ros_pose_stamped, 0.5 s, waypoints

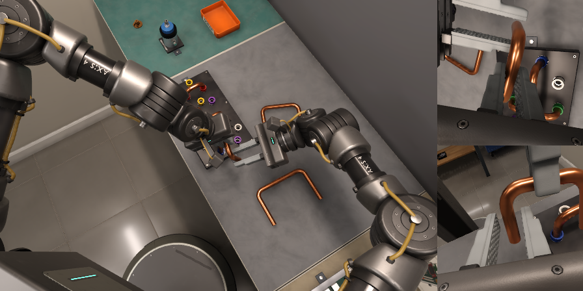R 500 -42 994, -58 69 -44, 76 64 0, 26. L 515 1 1024, 28 -34 -90, -58 69 -44, 13. Base. Camera 271 -113 1745, 30 16 -94, 44 -90 -2
right_pose: {position: {x: 0.4996, y: -0.0425, z: 0.9941}, orientation: {x: -0.357, y: -0.770, z: -0.224, w: 0.478}}
right_gripper: {position: 0.0257}
left_pose: {position: {x: 0.5154, y: 0.0006, z: 1.0244}, orientation: {x: -0.333, y: 0.915, z: -0.212, w: 0.077}}
left_gripper: {position: 0.0127}
base: {forward: 0.0000, left: 0.0000, turn_left: 0.000}

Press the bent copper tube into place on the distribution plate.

right_pose: {position: {x: 0.5322, y: -0.0674, z: 1.0033}, orientation: {x: -0.448, y: -0.756, z: -0.180, w: 0.441}}
left_pose: {position: {x: 0.5230, y: 0.0084, z: 1.0259}, orientation: {x: -0.340, y: 0.914, z: -0.207, w: 0.074}}
left_gripper: {position: 0.0000}
base: {forward: 0.0001, left: 0.0000, turn_left: 0.000}
